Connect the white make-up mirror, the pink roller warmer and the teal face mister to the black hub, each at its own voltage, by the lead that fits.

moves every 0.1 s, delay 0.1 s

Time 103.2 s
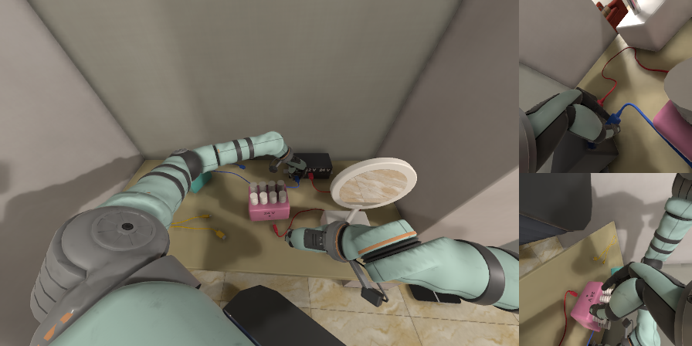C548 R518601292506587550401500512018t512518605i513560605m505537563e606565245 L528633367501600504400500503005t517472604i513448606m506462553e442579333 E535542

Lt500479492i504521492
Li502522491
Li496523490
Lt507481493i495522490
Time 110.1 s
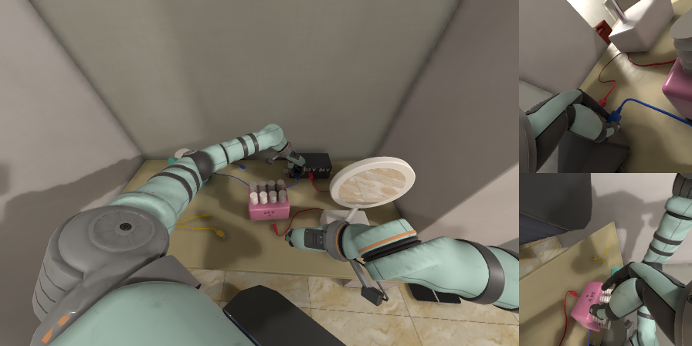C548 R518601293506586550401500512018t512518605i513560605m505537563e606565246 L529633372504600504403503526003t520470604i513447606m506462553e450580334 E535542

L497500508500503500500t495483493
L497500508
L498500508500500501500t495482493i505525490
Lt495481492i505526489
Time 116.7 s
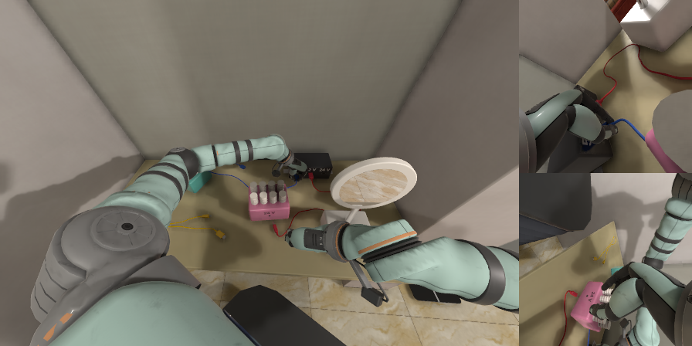C548 R518601292506587550401500512018t512518605i513560605m505537563e606565245 L528634364499600505400500493000t513471604i514456605m506463556e440577333 E535542

Lt501488496i502512495m500500498
Lt501486495i502514494m500500498
L500498501t501488496i501511495
L500498502t501491498i499508497m500499498
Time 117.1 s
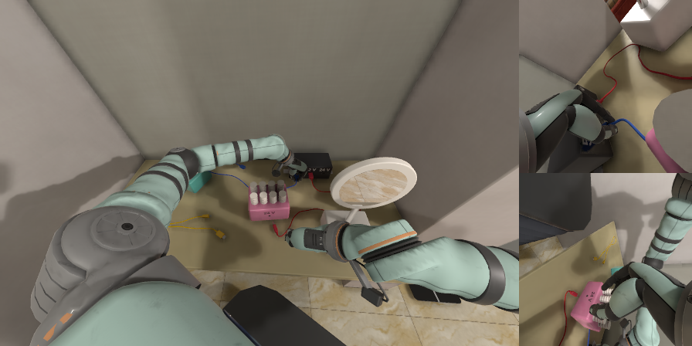C548 R518601292506587550401500512018t512518605i513560605m505537563e606565245 L528634365499600505400500493000t513471604i517457605m506463554e440577333 E535542

L501498503t500490497i499509496
L501497505t501487496i502511495
L500498507t501484495i502513494
L500499508t501482494i502515493
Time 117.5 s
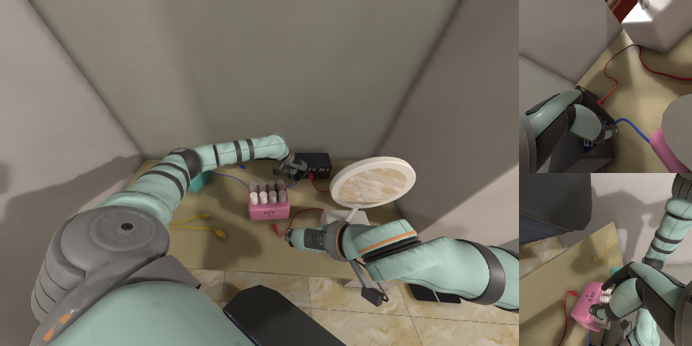C548 R518601292506587550401500512018t512518605i513560605m505537563e606565246 L529634366499600505400500493000t516472605i518458605m506462553e441578334 E535542

L500499508t499480492i500517491
L499498510t499478491i501520490
L499498510i503520490
L499498511
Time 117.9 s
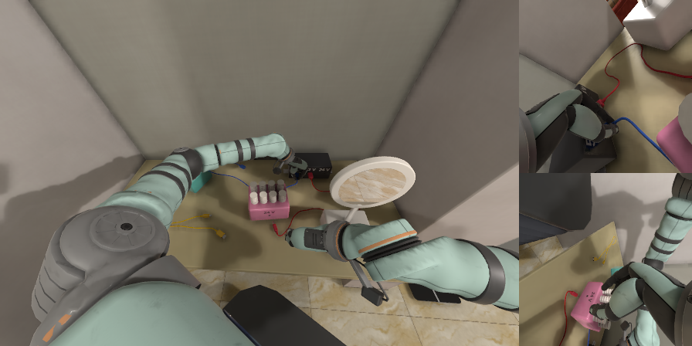C548 R518601293506586550401500512018t512518605i513560605m505537563e606565247 L529634368499600504400499494000t515471605i516458605m506462553e443578335 E535542

Li503520490
hold
hold
hold
L497498508
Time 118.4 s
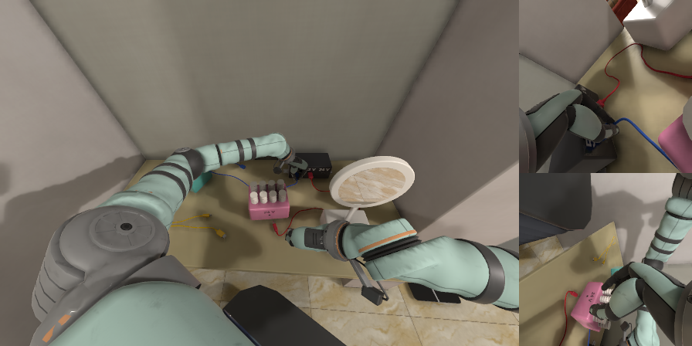C548 R518601293506586550401500512018t512518605i513560605m505537563e607565247 L530634368499600504400499494000t515472605i515459605m506462553e443578335 E535542

L497497504
L497497502t501476490
L497497500
L497497500
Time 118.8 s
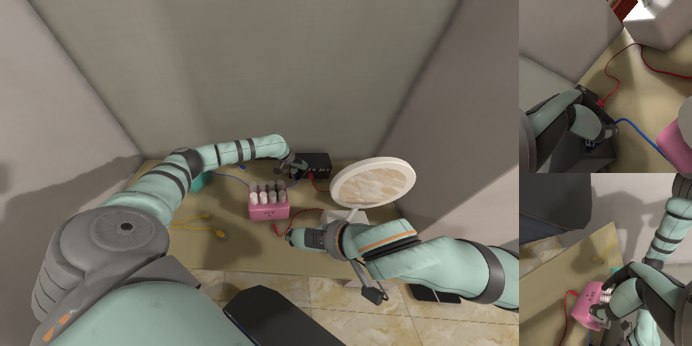C548 R518601292506587550401500512018t512518605i513560605m505537563e606565246 L529634366499600504400499494000t514472605i514458605m506462553e442578334 E535542

hold
hold
L499498500t502480492i504518491m500500501
L500498500t501492497i501504497m500501504
L501498499t500506500i499486501m500501508
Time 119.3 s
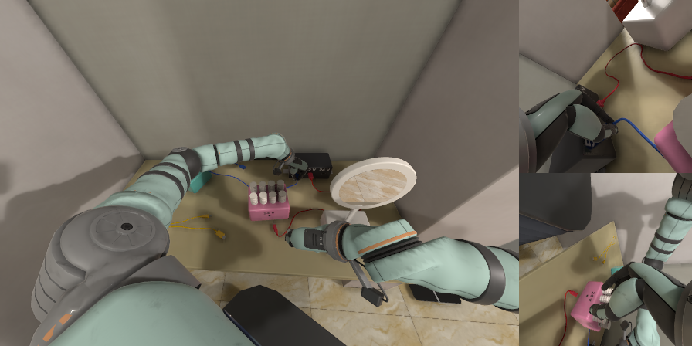C548 R518601292506587550401500512018t512518605i513560605m505537563e606565245 L529634366499600505400500493000t513471604i514458605m506462553e441577333 E535542

Lt500511500i499481500
Lt499512500i498481500m500500503
Lt499508500m500500502
L500496498t500502500i500497500
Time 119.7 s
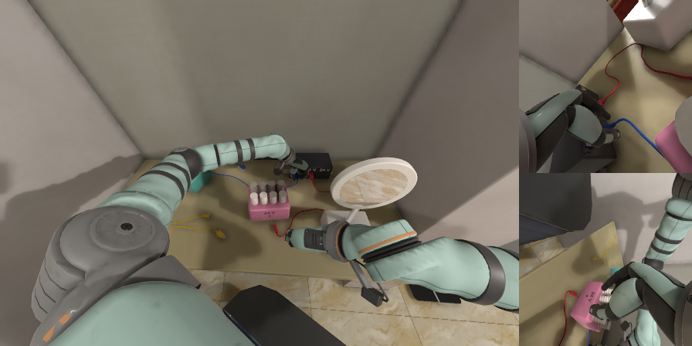C548 R518601292506587550401500512018t512518605i513560605m505537563e606565245 L530634366499600505400500493018t513482604i513439605m506463560e442577333 E535542

L500493498i500501500m500500502
L502487498500501500500
L505483498500503500500
L513482500500506500500
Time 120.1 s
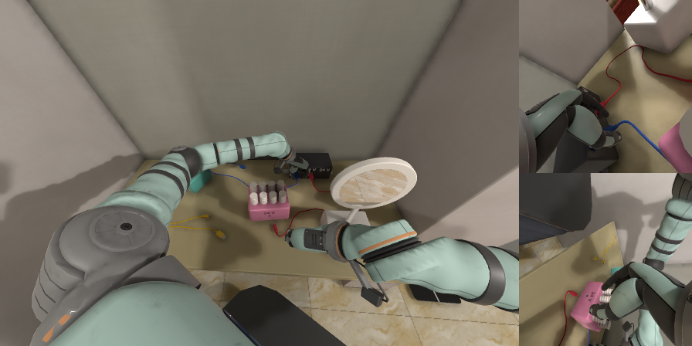C548 R518601292506587550401500512018t512518605i513560605m505537563e607565245 L530630365499600505400500495019t513482604i513439605m506463562e442575334 E535542

L519484501500508500500
L517488501501507500500
L511492500501505500500
L506495499
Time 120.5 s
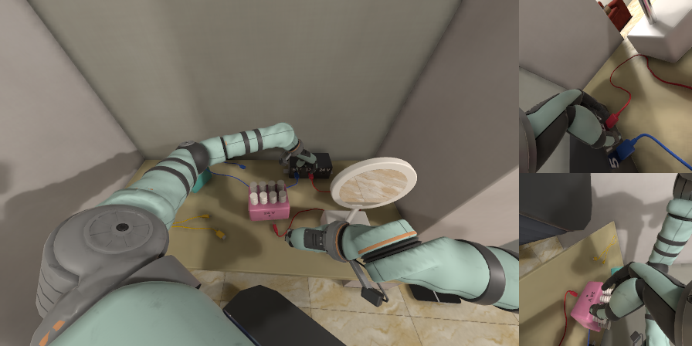C548 R517601292506587550401500512018t512518605i513560605m505537563e606565245 L537625366500600505400500505019t513482604i513439605m506463562e449574335 E535542

hold
hold
hold
hold
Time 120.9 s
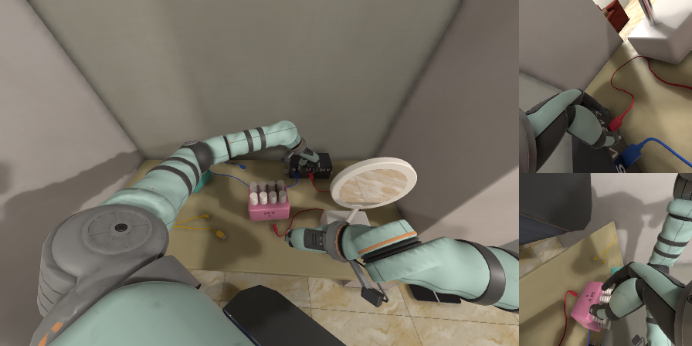C548 R517601292506587550401500512018t512518605i513560605m505537563e606565245 L538624366500600505400500506019t513482604i513439605m506463562e450574335 E535542

hold
R496504502501498500500t500502500i499498500
R491510506502496500500t501511498i501492499m500500499
R485518512503493500500t500503500i500499500m501500500
R479525517505490500500t500506499i500495499
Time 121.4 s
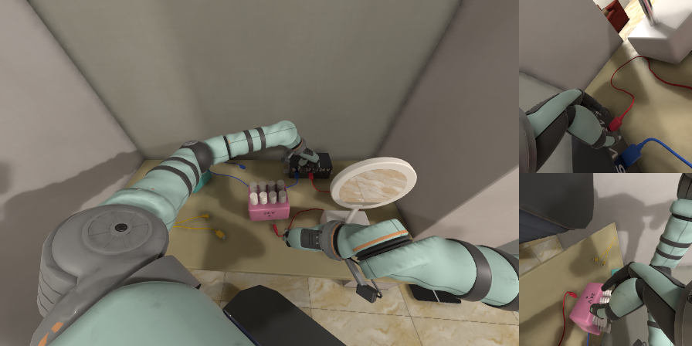C548 R515604293505586551400500509013t513521604i513558605m505537562e605567246 L538624366500600505400500506019t513482604i513439605m506463562e450574335 E535542

R478529520506489500500t501515495i502485495m500500498
R480532523506489500500t500503499i500497499m499500500
R487532526505490501500t500494502i499505502
R494530526505491501500t499490503m500500501
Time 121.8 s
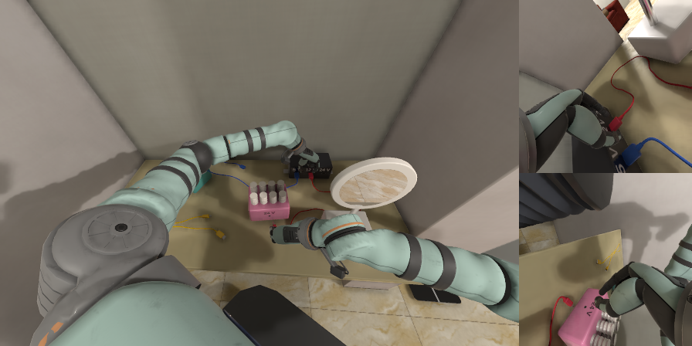C548 R505619304495582558400500491000t513531602i514549603m505537562e595577252 L538624366500600505400500506019t513482604i513439605m506463562e450574335 E535542

R498524522505493501500
R500517516504495501500
R500510510502497500500
R500505505
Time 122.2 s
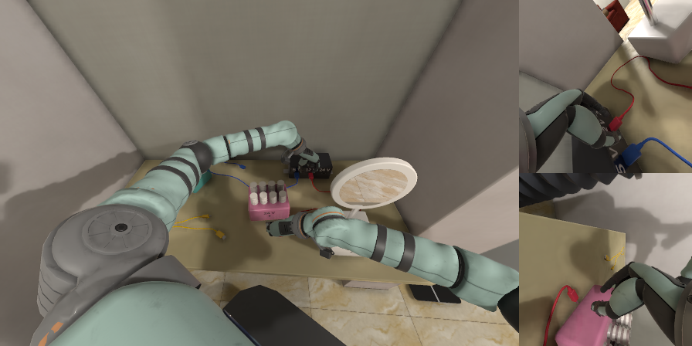C548 R504628313488578561402500482011t512523605i513556606m505537562e591578254 L538624366500600505400500506019t513482604i513439605m506463562e450574335 E535542

R500502501501499500500
hold
hold
R500504499t500498500i500502500
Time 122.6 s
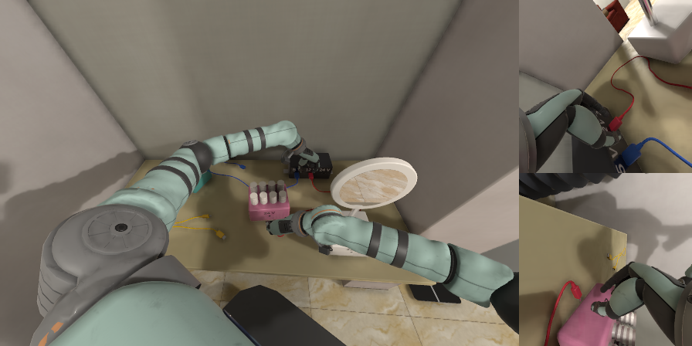C548 R504630315487578562402500480011t512522605i513556606m505537562e590578255 L538624366500600505400500506019t513482604i513439605m506463562e450574335 E535542

R499511500
R498517501
R499521501
R500519500
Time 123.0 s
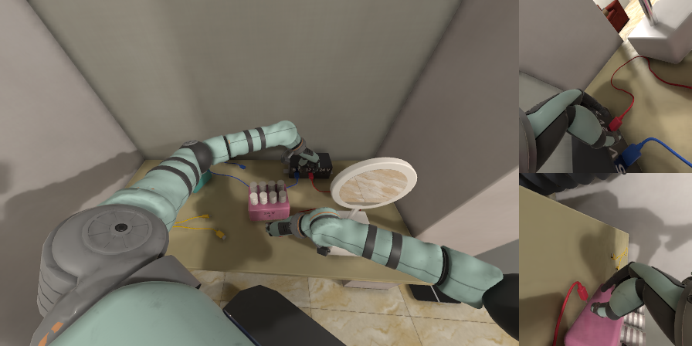C548 R503636316487578562402500480014t512521605i513558606m505537562e587582254 L538624366500600505400500506019t513482604i513439605m506463562e450574335 E535542

R500513499
R500507498
R500503498
R500502498
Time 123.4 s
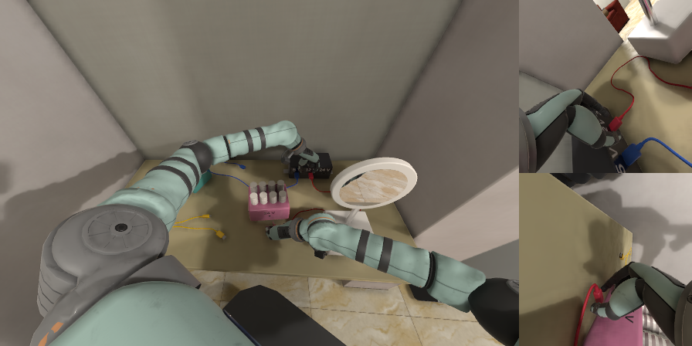C548 R503642316487578562402500480014t512521605i513558605m505537562e586584254 L538624366500600505400500506019t513482604i513439605m506463562e450574335 E535542

Rt501500500
hold
Rt502500500i501501500
Rt502504500i501497500
Rt502505500i501495500
Rt501506500
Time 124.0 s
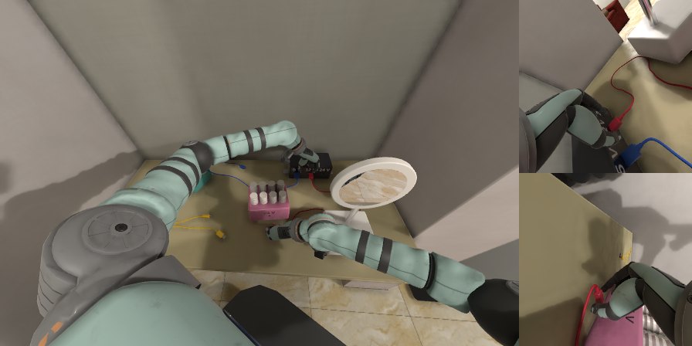C548 R503642316487577562402500480013t511521605i512557605m505537562e586584254 L538624367500600505400500506019t513482604i513439605m506463562e450574335 E535542

Rt501505500i501494500
Rt501505500i501493500
Rt501505500i501492500
Rt501505500i501491499
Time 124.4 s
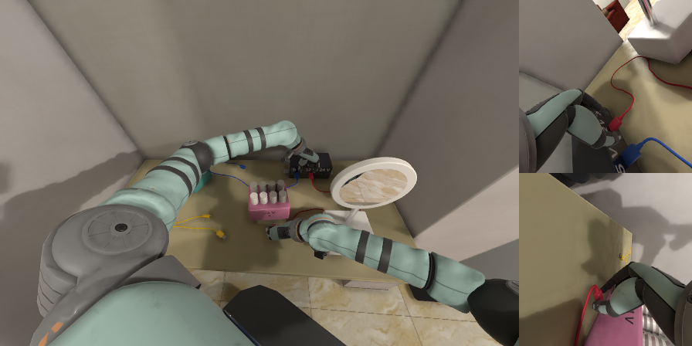C548 R503642316487577562402499480006t512527605i512555606m505537562e586584254 L538624367500600506400500506019t513482604i513439605m506463562e450574336 E535542

Rt501505500i502489499
Rt501505500i502488499
Rt500503499i501490498
Rt501506498i502487496
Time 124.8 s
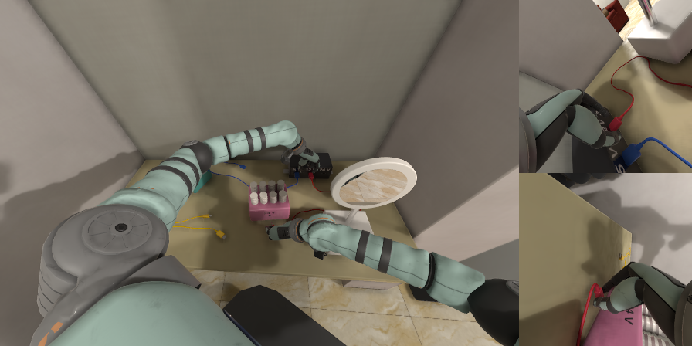C548 R503642316487577562402499480001t512531605i513551607m505537562e586584254 L538624367500600505400500506019t513482604i513439605m506463562e450574336 E535542

Rt502512495i503483494m500500497
Rt503518493i503481492
hold
Rt503517494m500500497
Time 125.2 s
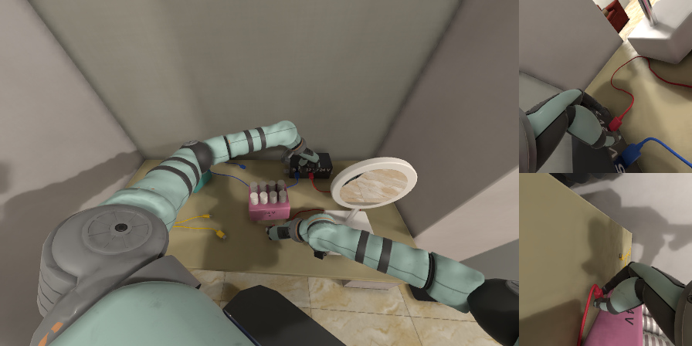C548 R503642316487577562402499480000t512531604i513550607m505537560e587584254 L538624367500600506400500506019t513482604i513439605m506463562e451574336 E535542

Ri504480492
hold
R501501499t503518493i505476490m500500497 L500498498500501500500
R499495496t504528486i507467482 L504499493500502500500
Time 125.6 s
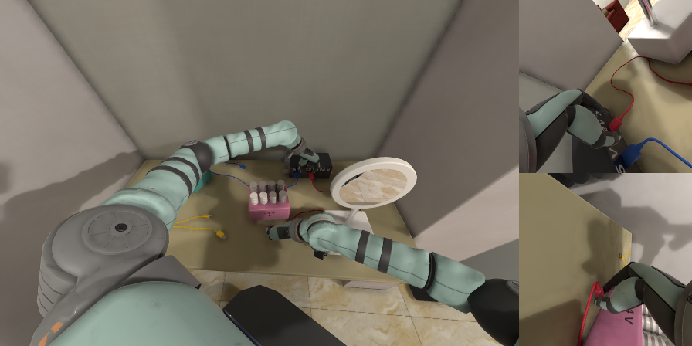C548 R503642316487577562402499480000t513532604i513551607m505537557e586584254 L538624367500600505400500506019t513482604i513439605m506463562e450574336 E535542

R497488492t505532481i509462477 L509500486499503500500
R492480486t504531483i507465480m500500498 L515500473499506500500
R488477481500499500500t503524489i506472487m500500498 L520500462499508500500
R483479479500497500500t502516494i504479492m500500498 L524500456498509500500
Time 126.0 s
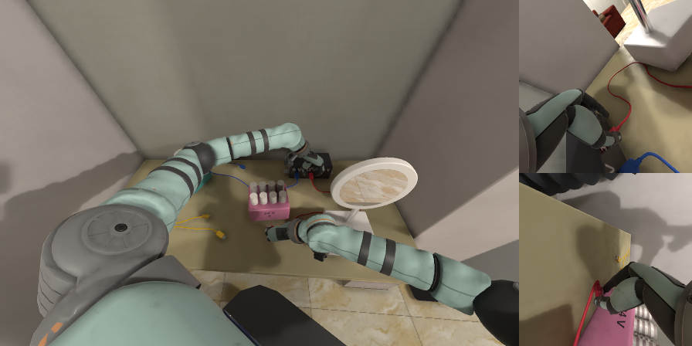C548 R501637313487578562402500480000t513532604i513550607m505537555e587583253 L542625360500600504401500512019t513482604i513439605m506463562e452575334 E535542

R480482478500495500500m500501498 L526501455498510500500
R479484478500495500500m500501499 L525502457498510500500
R480486480500495500500i504480492e493502503 L522501460498508500500
R484489484500496500500 L516500470499506500500
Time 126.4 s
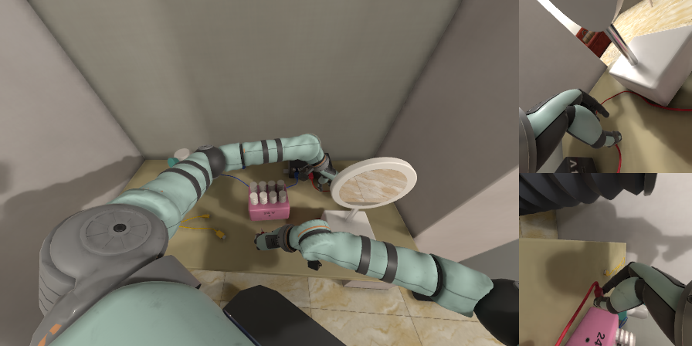C548 R492629303483578561404500473000t513531605i513549607m505538552e586584254 L554626339501600501404500527019t513482604i513439605m506463562e462578333 E535542

R489492488500497500500 L511500480499504500500
R495495494 L505499490499502500500
hold
hold
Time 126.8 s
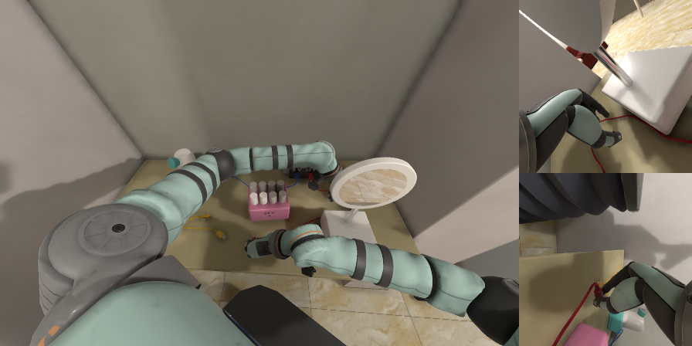C548 R488626299481578560405500470001t513530605i513549607m505538552e584584255 L558627332500600500405500532019t513482604i513439605m506463562e465579332 E535542

L500499499
hold
hold
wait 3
R505497496500501500500
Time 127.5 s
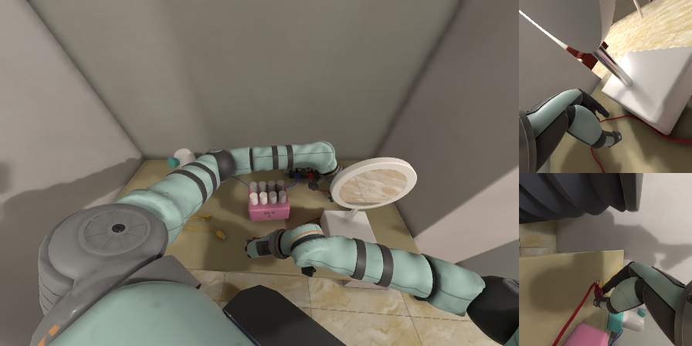C548 R488626299481578560405500470001t513530605i513549607m505538552e585584255 L558627332500600500405501532019t513482604i513439605m506463562e465579332 E535542

R512496493500503500500 L500499498
R522495489500505500500 L500499498
R530493486500506500500
R534492484500506500500t503520491i504479491 L500500496
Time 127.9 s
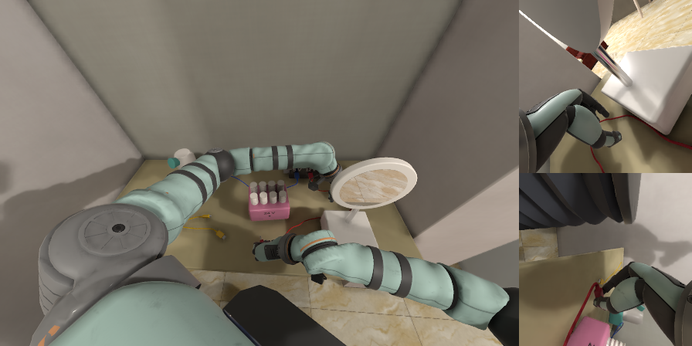C548 R496625296485578561403500475000t513530605i513549607m505538552e590584251 L558627332501600500405501532019t513482604i513439605m506463562e465579332 E535542

R536493483500507500500t504523490i505476489 L499502493500500501500
R537495484500507500500t504526487i506472486 L499501492
R538497485500507500500t504529485i506469484 L499499493
R539500486500508500500t504532483i507467481 L499499494
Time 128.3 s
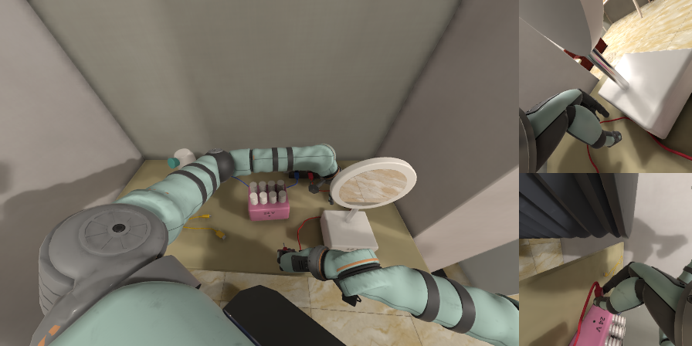C548 R514623289492578562401500487000t513531604i513549607m505538552e606583235 L558628330500600500405500532019t513482604i513439605m506463562e464579332 E535542

R539503487500508500500t505534480i508464478e523498462 L499499494
R538505487500507500500 L499498494
R538506488500507499500 L499498494
R538508490500506499500t504527486i507469483 L500498494
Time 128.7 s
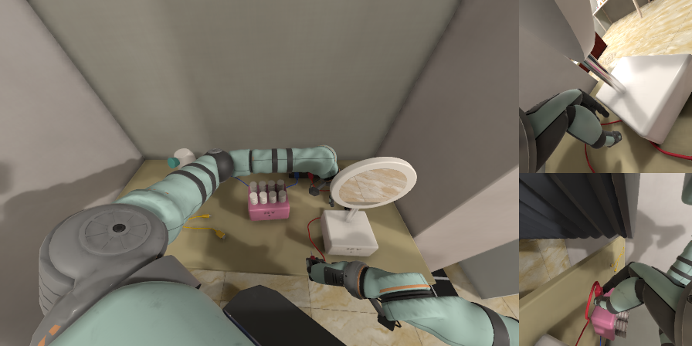C548 R530624284498578563400499497000t513532604i513549607m505538552e613582222 L558627328500600500405500532019t513482604i513439605m506463562e464579332 E535542

R537511492500505500500t503520491i505476489m500500499 L499499495
R534512494500504500500t502517493i504480492 L499499495e501497501
R530512496500503499500 L499499495i501500501
R523510497500503499500i504481492m500500501 L499499495
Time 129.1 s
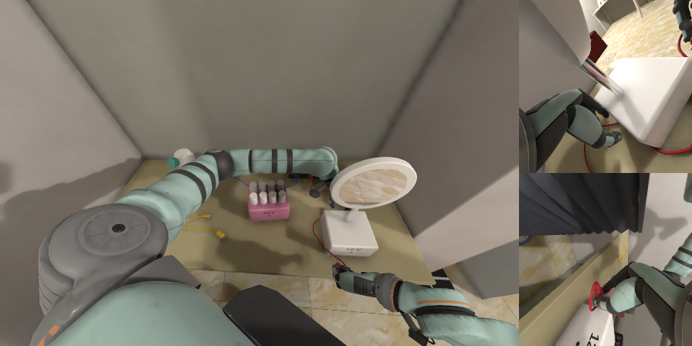C548 R547630281503578563400500505000t513531604i513549606m505538552e621575207 L558628326500600500405500532018t513482604i512439605m506463562e464579332 E535542

R516506497i504479491
R509503497500501500500
R506501498 L499499497
Rt502517494 Li502501500
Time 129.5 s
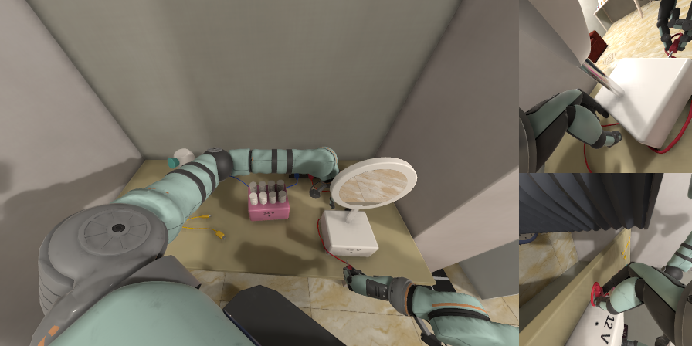C548 R553633280504578563400500507000t513531604i513549607m505538553e622572204 L558628326500600499405500531019t513482604i512439606m506463562e464579332 E535542

Rt502518493i504477490
Rt503522491i505474488
Rt504525488i506471485 Li502501500
R499499499t504523490i506473487m500500499
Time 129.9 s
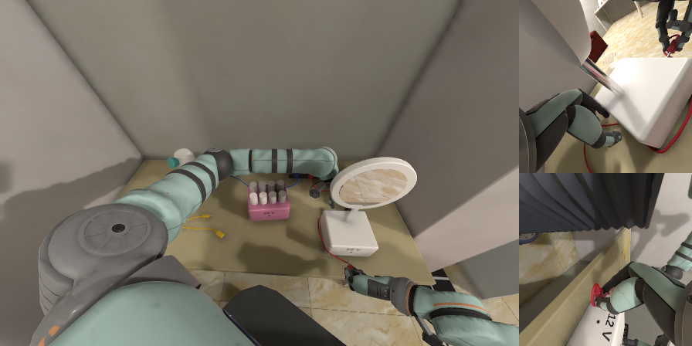C548 R553633280504578563400500507000t512531604i513549606m505538553e622572204 L558628326500600499405500531018t513482604i512439605m506463562e464579332 E535542

R500502499t503517494i504479492
R500504498
R501508499 Li503500500
R503512499i504478491m500500501
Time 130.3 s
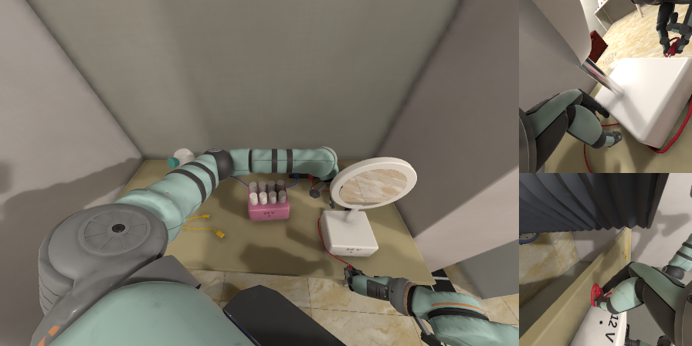C548 R554636281504578563400500506000t511531604i513549607m505538552e621573204 L558628326500600500405500531018t513482604i512439605m506463562e464579332 E535542

R507511498t504521492i505475489
R512508497t504524489i505471486
R515504497t505527487i506468483
R515501496t507529485i507465481 Li501501500
